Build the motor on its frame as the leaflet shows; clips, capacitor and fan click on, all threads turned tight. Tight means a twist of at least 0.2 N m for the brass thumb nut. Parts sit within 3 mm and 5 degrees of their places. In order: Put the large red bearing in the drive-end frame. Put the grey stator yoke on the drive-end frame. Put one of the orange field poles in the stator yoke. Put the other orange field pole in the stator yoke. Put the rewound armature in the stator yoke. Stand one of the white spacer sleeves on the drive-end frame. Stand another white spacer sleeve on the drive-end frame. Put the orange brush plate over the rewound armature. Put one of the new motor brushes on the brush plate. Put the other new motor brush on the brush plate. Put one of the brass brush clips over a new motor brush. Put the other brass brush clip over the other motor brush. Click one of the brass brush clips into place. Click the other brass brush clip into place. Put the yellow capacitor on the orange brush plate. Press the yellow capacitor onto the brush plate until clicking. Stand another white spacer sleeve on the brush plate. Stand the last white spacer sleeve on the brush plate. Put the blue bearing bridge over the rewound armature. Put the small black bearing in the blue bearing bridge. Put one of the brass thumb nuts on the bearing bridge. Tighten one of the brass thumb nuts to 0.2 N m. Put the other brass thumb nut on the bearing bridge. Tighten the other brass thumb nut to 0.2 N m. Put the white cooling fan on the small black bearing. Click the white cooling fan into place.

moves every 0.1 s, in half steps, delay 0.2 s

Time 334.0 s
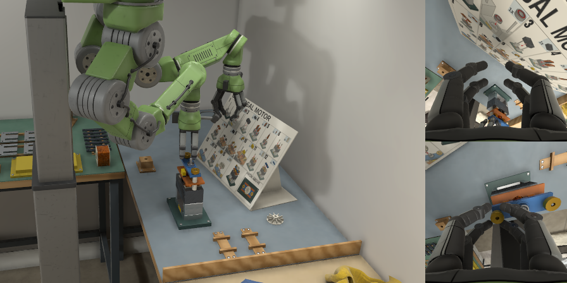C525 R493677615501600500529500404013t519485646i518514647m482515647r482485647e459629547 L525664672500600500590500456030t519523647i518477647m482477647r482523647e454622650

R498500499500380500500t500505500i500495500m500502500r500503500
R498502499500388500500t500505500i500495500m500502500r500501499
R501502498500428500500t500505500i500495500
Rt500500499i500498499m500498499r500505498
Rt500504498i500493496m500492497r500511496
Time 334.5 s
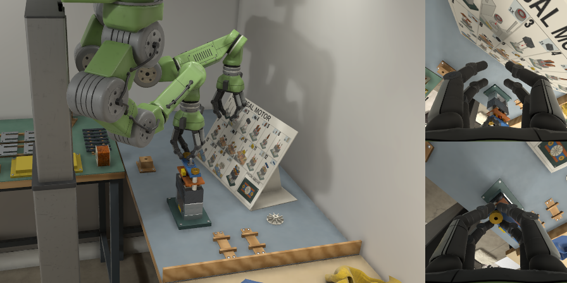C525 R492677615500600500597500476000t519493647i518508647m482514647r482488647e458626547 L525665672500600500590500456030t519523647i518477647m482477647r482523647e454622650

R498500499t500508496i500486493m500485495r500518493
R498500499500508500500t500513494i500481490m500481492r500524489
R498498499500548500500t500506497i500490496m500494498r500512495
R497498498501592498500t500510496i500485493m500491496r500515493
R497498498501614498500t500512494i500482491m500487494r500518491
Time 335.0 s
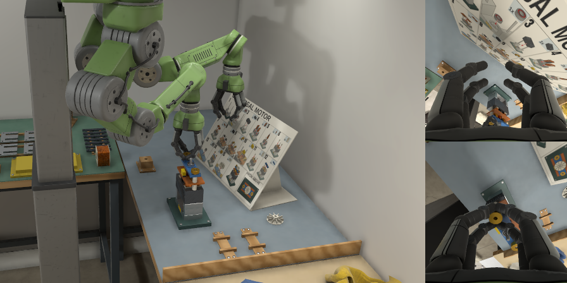C525 R492677614500600500597500476000t519494646i518505646m482505644r482495646e458627546 L525664672500600500590500456030t519523647i518477647m482477647r482523647e454622650

R498498499500620500500i500482490m500486493
R498498499500620500500t500513494i500482490
R498498499500618500500
R498498499500618500500
R498498499500618500500
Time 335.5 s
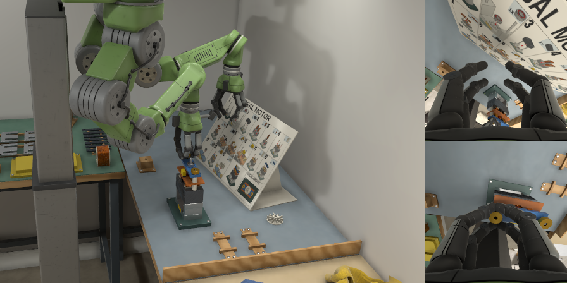C525 R492677614501600500529500404000t519494646i518504646m482507644r482496646e459633547 L525665672500600500590500456030t519523647i518477647m482477647r482523647e454622650

R500498500500618500500
R500498500500618500500e504504505
R498498499498618499500i500481490
R500498497498618499500e500498503
R500498497500618500500e502498501
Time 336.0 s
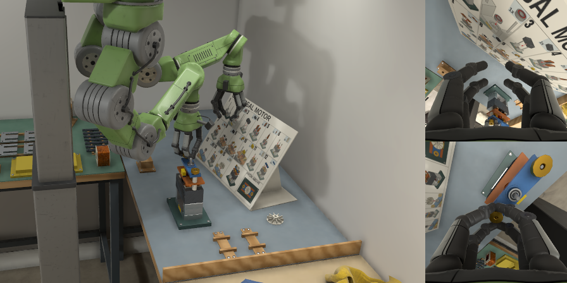C525 R492677614500600500429500429000t519494646i518505646m482505644r482498645e459637548 L525664672500600500590500456030t519523647i518477647m482477647r482523647e454622650

R500500497500618500500e500496500
R500500497500618500500e500496500 Le502508501
R500498497500618500500e500496500
R500498497500618500500e500498500
R498498499500618500500e500502500
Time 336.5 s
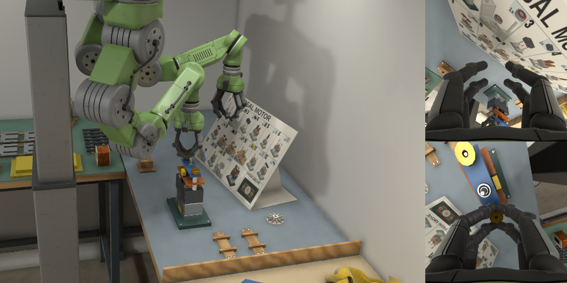C525 R492677614500600499404500528000t519494646i518505646m482506644r482498645e459636548 L525665672500600500590500456030t519523647i518477647m482477647r482523647e454623650

R498498499500620500500e500502500
R500498497500620500500e500500500
R500498497500618500500e500500500
R498498499500618500500e500500500
R498498499500618500500e498500499
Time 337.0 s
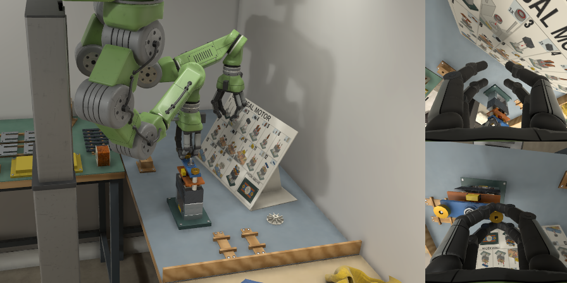C525 R492677614499600500490500600000t519494646i518505646m482506644r482499645e459636548 L525664672500600500590500456030t519523647i518477647m482477647r482523647e454623650

R498498499500618500500i500481490e498500499
R498498499500618500500t499508495i500488493m500492496r500508495
R498496499500610500500t499499499i500500499m500501501r500496500
R500496497500572500500t500492501i500509501m500508503r500488502
R500496497501520498500i500509501m500510503r500486503
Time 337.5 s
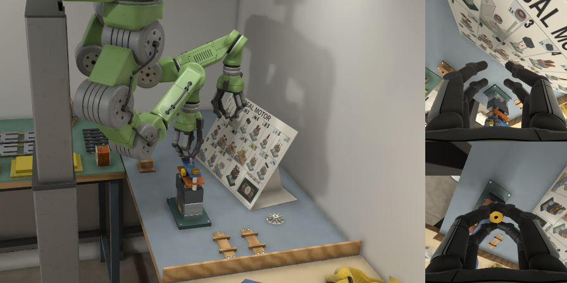C525 R492677614499600500582501557000t518493646i518505646m482505644r482498644e459639549 L525665672500600500590500456030t519523647i518477647m482477647r482523647e454623650

R498496499501456498500t500494501i500509501r500487503
R497498498500408500500m500504501r500493501
R497498498500386500500i500502500m500501500r500498500
R498500499500382500500r500501500
R498500499500382500500i500499500r500502500
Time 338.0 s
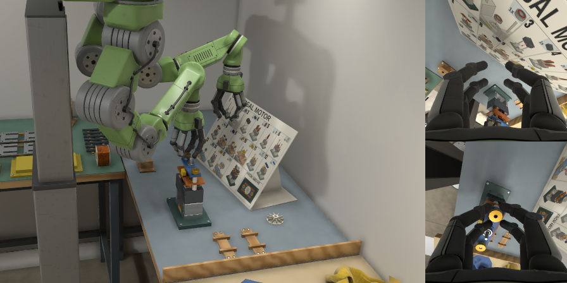C525 R492677614499600501551500586014t519485647i518515647m482515647r482484647e459636548 L525665672500600500590500456030t519523647i518477647m482477647r482523647e454623650

R498500499500382500500
R498498499500382500500
R498498499500382500500e498472496 Le500502500
R497500498500382500500
R497500498501382498500e500492497
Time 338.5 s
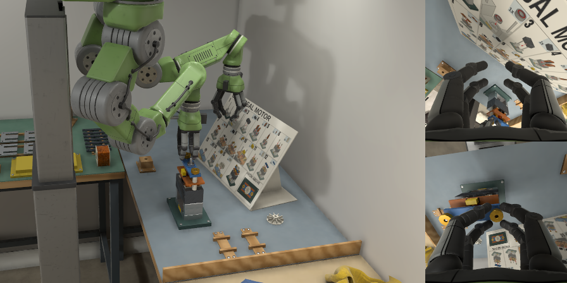C525 R492677614499600499448500586013t519485647i518514647m482515647r482486647e459630547 L525665672500600500590500456030t519523647i518477647m482477647r482523647e454623650

R498500499501382498500e500506500
R498498499500382500500
R497498500500382500500e502496501
R498500499500382500500e500502500
R498500499500382500500e500504500
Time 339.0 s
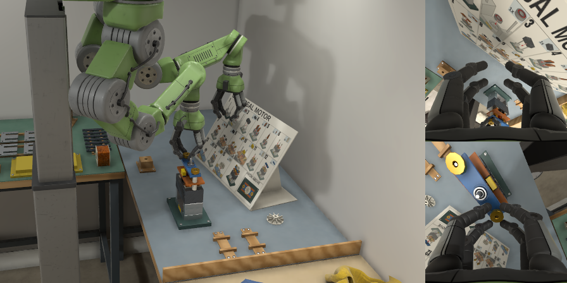C525 R492677614500600499400500495013t519485647i518514647m482515647r482486647e458629547 L525665672500600500590500456030t519523647i518477647m482477647r482523647e454623650

R498498499500382500500e500498500
R498498499500382500500e500500500
R498498499502380501500e500502500
R498500499502380501500e498500499
R498500499500382500500e498500499
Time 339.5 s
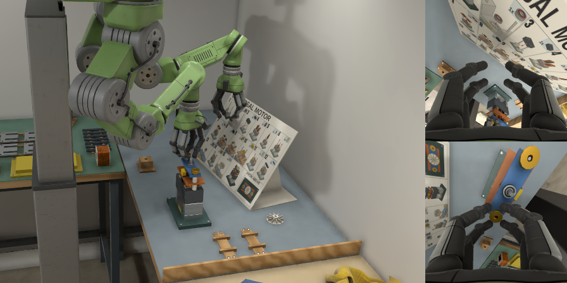C525 R492677614500600499448500415013t518485647i518514647m482515647r482486647e458629547 L525665672500600500590500456030t519523647i518477647m482477647r482523647e454623650

R498500499501382498500e500502500
R498498499500382500500t500504500i500497500m500497500r500504500e498502499
R498498499500382500500t500506500i500495500m500495500r500506500e500498500
R498500499500382500500t500506500i500495500r500506500e500500500
R498502499502382501500t500506500i500494500m500495500r500506500
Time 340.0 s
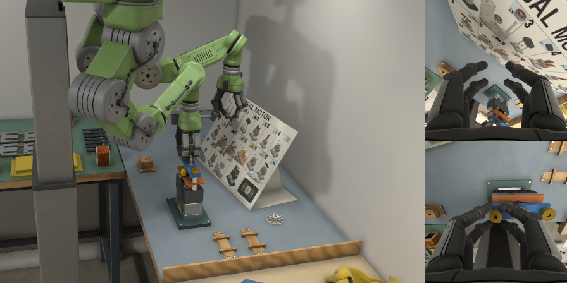C525 R492676614500600500550500414010t519487647i518513647m482513647r482487647e458629546 L525664672500600500590500456030t519523647i518477647m482477647r482523647e454623650

R498502499502390501500t500505500i500494500m500495500r500506500
R497502498500430500500m500495500r500501499
R497500498500472500500t500504499i500495498m500496499r500506498
Rt500508496i500488494m500490495r500513494
Rt500512494i500482491m500485492r500518491
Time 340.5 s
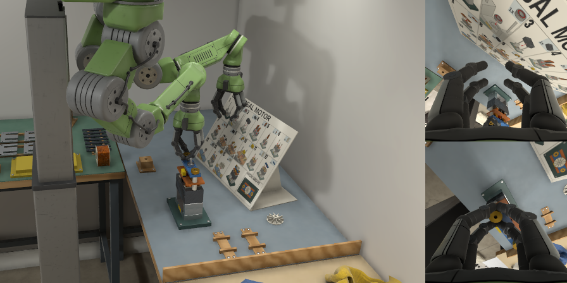C525 R492677614500600500598500481000t519494647i518508648m482507647r482492647e458627546 L525665672500600500590500456030t519523647i518477647m482477647r482523647e454623650

R498500499t499510495i500485493m500487494r500515493
Rt499510495i500484492m500487493r500516492e502522501
hold
Re500516500
R498498499500526500500
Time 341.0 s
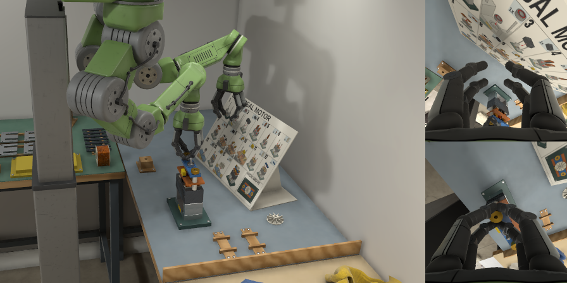C525 R492677614500600500598500481000t519496647i518507647m482506646r482495647e458628546 L525665672500600500590500456030t519523647i518477647m482477647r482523647e454623650

R498500499500572500500
R498500499498606499500t500510495i500484492m500486493r500516492
R498498499498618499500t500511495i500484492m500483492r500518491
R498498499500620500500t500512494i500482491m500481491r500519490
R498498499501618498500t499513493i500482490m500481490r500520489
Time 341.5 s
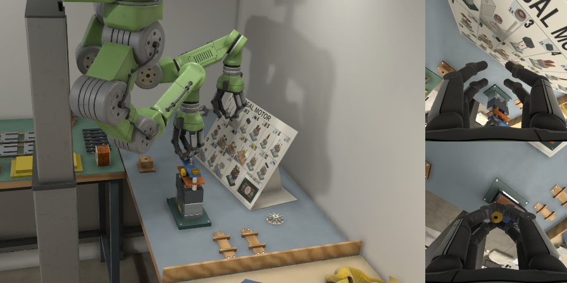C525 R492677614500600500566500425000t519497646i518504646m482506646r482496646e459633547 L525665672500600500590500456030t519523647i518477647m482477647r482523647e454623650

R498500499498618499500i500483491m500481491r500519490
R498500499498618499500e502510504
R498498499500620500500i500482491e502500501
R498498499500620500500m500481490e500498500
R498500499500620500500e502498501
